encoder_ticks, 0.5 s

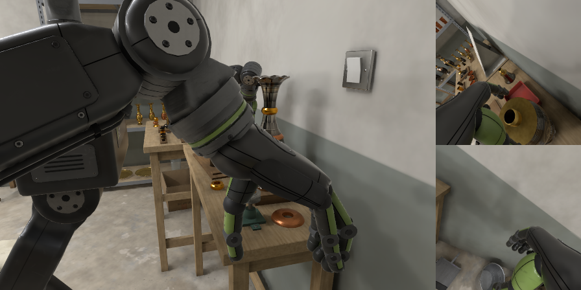R joints 105 115 -82 140 -98 78 -146, 289 -414 244, 0 0 -100, 99 -17 0, 69, tips 15 5 125, 21 89 126, 4 89 125, -12 90 122, -27 89 109. L joints 86 48 -81 87 53 -112 111, 541 369 190, 0 -1 -100, -18 -98 1, 96, tips 15 12 123, 24 -106 124, 6 -107 125, -10 -40 66, -21 -39 59. Torso joints 452. Base. Camera 178 -633 429, 22 93 -30, 97 -23 -2
3243,3361,1114,3639,929,2936,390,69,15,5,125,21,89,126,4,89,125,-12,90,122,-27,89,109,3030,2591,1121,3040,2654,779,3307,96,15,12,123,24,-106,124,6,-107,125,-10,-40,66,-21,-39,59,452,0,0,2048

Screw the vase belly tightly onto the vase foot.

3243,3362,1114,3639,929,2935,390,70,15,5,125,21,89,126,4,89,125,-12,90,122,-28,91,108,3029,2588,1122,3034,2656,776,3306,96,15,12,123,24,-106,125,7,-107,125,-10,-40,66,-21,-39,59,452,0,0,2048
